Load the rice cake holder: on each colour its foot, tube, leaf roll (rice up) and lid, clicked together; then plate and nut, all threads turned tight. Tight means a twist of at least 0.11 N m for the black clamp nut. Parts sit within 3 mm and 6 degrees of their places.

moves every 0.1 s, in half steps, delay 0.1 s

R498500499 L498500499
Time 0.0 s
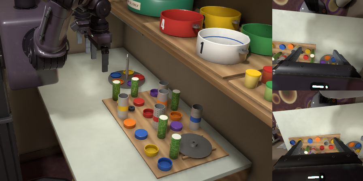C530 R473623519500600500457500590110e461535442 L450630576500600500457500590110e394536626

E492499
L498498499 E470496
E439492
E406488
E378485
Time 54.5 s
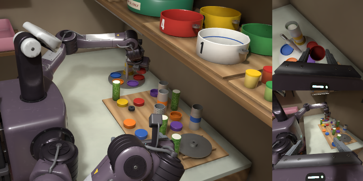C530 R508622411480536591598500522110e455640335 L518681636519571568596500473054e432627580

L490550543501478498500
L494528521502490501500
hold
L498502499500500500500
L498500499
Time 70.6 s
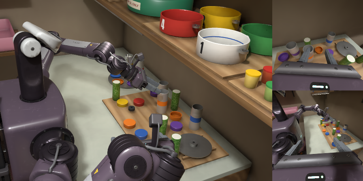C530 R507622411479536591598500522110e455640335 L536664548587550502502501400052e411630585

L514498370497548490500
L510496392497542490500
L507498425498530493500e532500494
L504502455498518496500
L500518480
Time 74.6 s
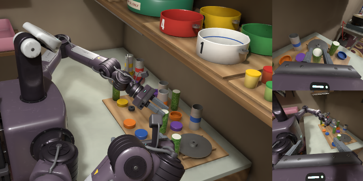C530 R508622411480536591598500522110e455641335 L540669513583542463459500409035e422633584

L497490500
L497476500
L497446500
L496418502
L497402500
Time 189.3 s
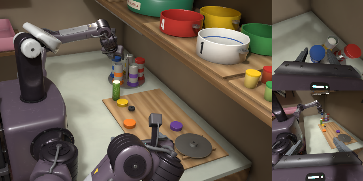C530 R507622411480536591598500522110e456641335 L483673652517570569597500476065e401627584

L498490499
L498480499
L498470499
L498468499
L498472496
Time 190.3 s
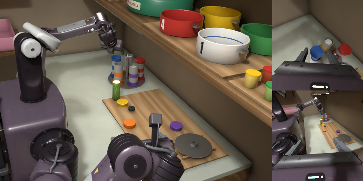C530 R507622411480536591598500522110e456641335 L483664647520571568596500471065e399626584

L502498406500526500500
L509498386500532500500e467514497
L516500371498536499500e472502494
L531500360497538500500e491490496
L548500358499538502500e514476498
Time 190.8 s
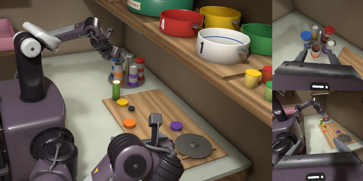C530 R507622411479536591598500522110e455641335 L486663620538570560585500447069e389630583

L567500370499534502500e538454496
L580500382500528500500e559440492
L590502392500526500500e575436487
L593500398497524500500e583440483
L595500399497524500500e591446476
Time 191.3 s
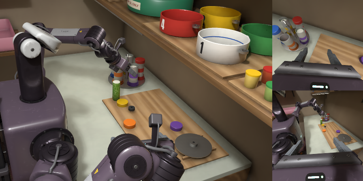C530 R507622411480536591598500522110e456641335 L505664586553570547566501425069e401618581

L595500399498524499500e593454470
L595502399498524499500e594464466
L594510400500524500500e594474463
L592532399500524500500e598488461
L591556401498522499500e599504460
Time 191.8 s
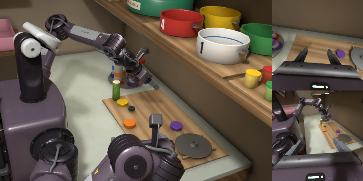C530 R507622411480536591598500522110e455641335 L532665559562571534548501412069e426606573

L586578407498522499500e598522461
L579590417500520497500e594536463
L563586435500516497500e577538468
L544572453498512499500
L523544473
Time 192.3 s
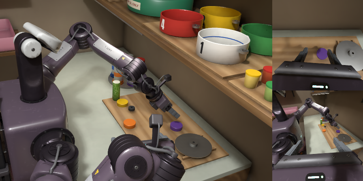C530 R508622411480536591598500522110e456641335 L555685535567571522531500405069e451612563

L510520490501504498500
L501506498501502498500
hold
hold
hold
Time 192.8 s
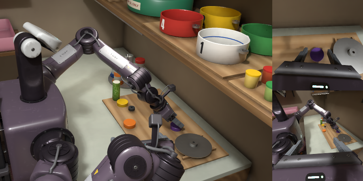C530 R507622411480536591598500522110e455641335 L558692531568571519527500404069e456615561

hold
hold
L498498503
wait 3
L496512502
L494526501500500500493
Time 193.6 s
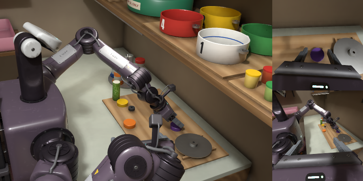C530 R507622411480536591598500522110e455641335 L558692532568571519527500404069e456615561

L494528501
L497518500
L497510500
hold
hold
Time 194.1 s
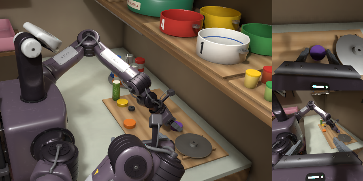C530 R507622411480536591598500522110e455641335 L558698532568571520527500404062e457618561

L499496502498500499481
L499498502
L497500500500500500500
hold
hold
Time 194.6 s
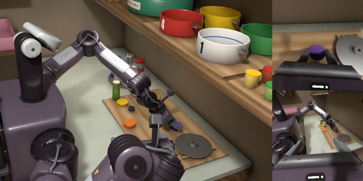C530 R507622411480536591598500522110e455641335 L558698532568571519527500404053e457618562

hold
L496494505
L493486512500498500500
L484466531500494500500
L474446551500490500500
L461432578500484500500e444468528
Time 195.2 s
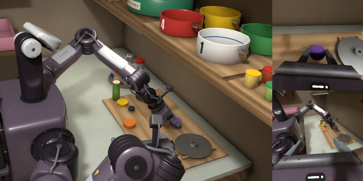C530 R508622411479536591598500522110e455641335 L556693536567571521530500405053e454616563

L448426601500478500500e431468531
L441422616500476500500e423476535
L439422622500476500500e422484533
L438426627500474500500e425490529
L437436625500474500500e432496523
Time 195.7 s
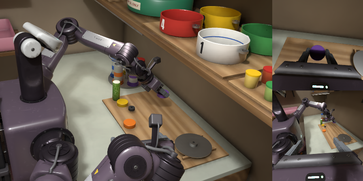C530 R507622411479536591598500522110e456641335 L541672565562571534549500413053e434609572

L437454625502474501500e439504521
L437470625502474501500e445512519
L437486625500474500500e451518518
L437496625500474500500
L437498623500474500500
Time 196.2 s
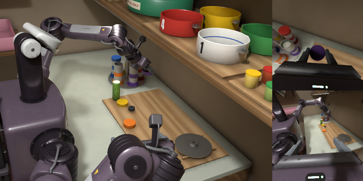C530 R507622411480536591598500522110e456641335 L524663599551571548569500427053e417612578

L439500617500474500500
L448500598501478498500
L458500578503484500500
L472504554502488501500
L483510529500492500500
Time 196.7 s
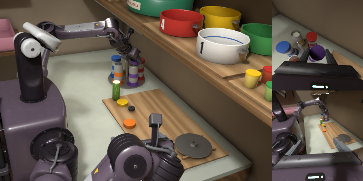C530 R507622411480536591598500522110e456641335 L510664626541571557581500442053e408618582

L492514511
L498514503
L498510499
hold
L498498499
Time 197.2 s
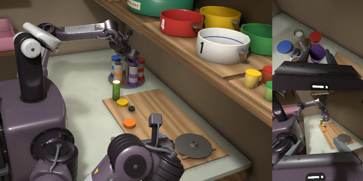C530 R507622411480536591598500522110e456641335 L508668629540571558583500444053e407620582

hold
L498498499
L498504499
L500510500
L500518500e504514505
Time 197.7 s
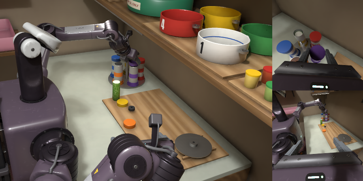C530 R507622411480536591598500522110e456641335 L508668629540571558583500444053e407620582

L497520500e502520507
L497518500e501516506
L498514499e502512504
L498510499
L497510500
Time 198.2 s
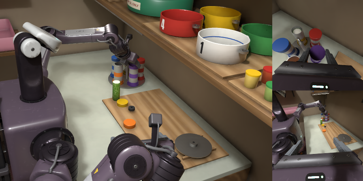C530 R507622411480536591598500522110e455641335 L509673629540571559583500444053e407624584

L497514500
L497518500
hold
hold
L496522502
L496526502
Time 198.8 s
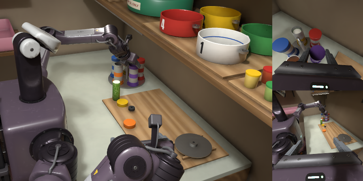C530 R507622411480536591598500522110e456641335 L509673629540570559583500444053e407624584

L496528502
L496530502
hold
hold
L496514502
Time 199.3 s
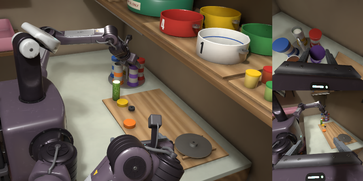C530 R507622411480536591598500522110e456641335 L509673629540569560583500444053e407625584

L496504502495500504512
L497500500
hold
hold
hold
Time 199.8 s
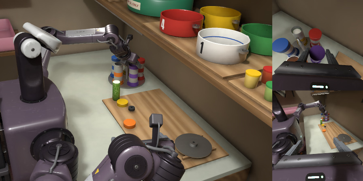C530 R508622411480536591598500522110e456641335 L509673629539570559583501444065e408624584

hold
hold
hold
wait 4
L498488499
L497476498
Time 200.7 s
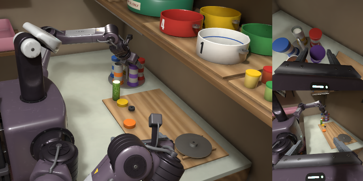C530 R507622411480536591598500522110e456641335 L509673629539571559583500444065e407624584

L497466498
L498462496
L495474484500494500500
L490490467500486500504
L483498437500476500500e526474489
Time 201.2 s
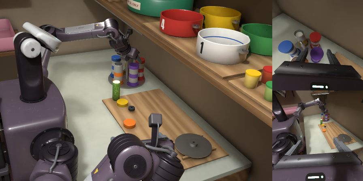C530 R507622411480536591598500522110e455641335 L508666627538571559584500446065e408622583

L478500410500468500500e542444474
L474500389500460500500e561398443
L468498377500454500500e574366406
L461496377500452500500e580368375
L458498380499450502500e580392362
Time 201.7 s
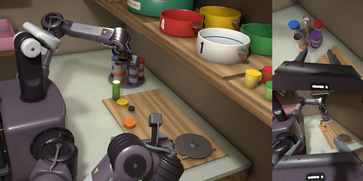C530 R507622411480536591598500522110e455641335 L503666602519571568596499474069e421601571

L463500396499456502500e569428377
L472504418499466502500e551460403
L480520447499478502500e537480432
L489536472e530494457
L494562491497496500500e537510485
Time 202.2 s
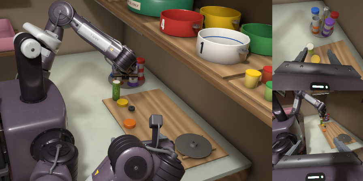C530 R507622411479536591598500522110e456641335 L495667577494570571600500508069e436584543

L497586498e547528508
L497592500e550540520
L497582500500500500500e544542521
L497556500e532532514
L498528499e517518508
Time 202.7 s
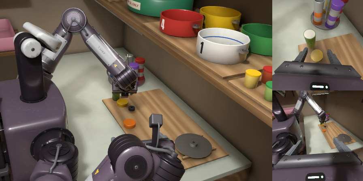C530 R508622411479536591598500522110e456641335 L495688576492571570599500510069e447591544

L498510499
hold
hold
hold
hold
L497514500
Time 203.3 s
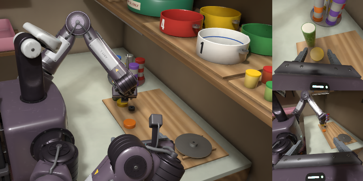C530 R507622411480536591598500522110e456641335 L495692576493571570599500510069e450593545

L497526500500500500493
L497526500
L497520500
hold
L496502502
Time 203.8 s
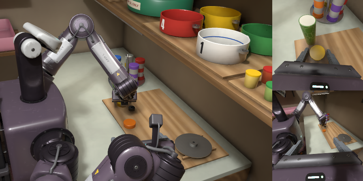C530 R508622411479536591598500522110e456641335 L495698576492571570599500510062e453596546

L496500502500500500481
hold
hold
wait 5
L499502502e501506508
hold
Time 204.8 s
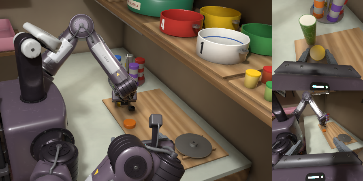C530 R507622411480536591598500522110e456641335 L495698576492571570599500510054e453596546

hold
L499494502
L499482502
L497452500
L497424500e462456481
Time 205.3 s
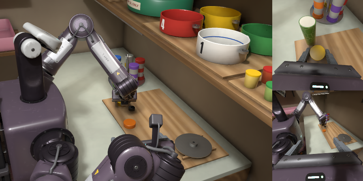C530 R508622411479536591598500522110e456641335 L495696576492571570599501510054e452596547

L496404502e452446471
L497396500e449452474
L497402500e453464479
L498418503e462468471
L499444504e477478475
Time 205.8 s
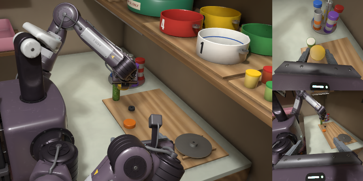C530 R507622411480536591598500522110e456641335 L495672576493571570599500510054e439584541

L502470504501502498500
L512490514501506498500
L525498529500512500500e505510524
L546500552500524500500e502524550
L563500576500534500500e493532568
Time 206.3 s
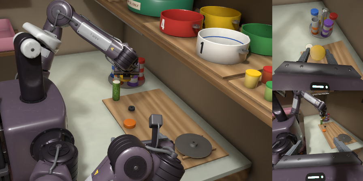C530 R507622411480536591598500522110e456641335 L498663579496571571600500505054e436582540

L571500595500544500500e481542581
L570500606500552497500e464548590
L559498613500554497500e445560599
L545498615501556498500e435578601
L528498615501556498500e426594597
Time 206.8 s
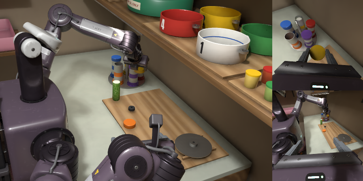C530 R507622411480536591598500522110e455641335 L516664605524572565594500465054e428594563

L511498614501554496500e424600583
L493498615501554496500e429598564
L477498616501556498500e442590546
L459496612501554498500e461576531
L445498609501552498500e482546517
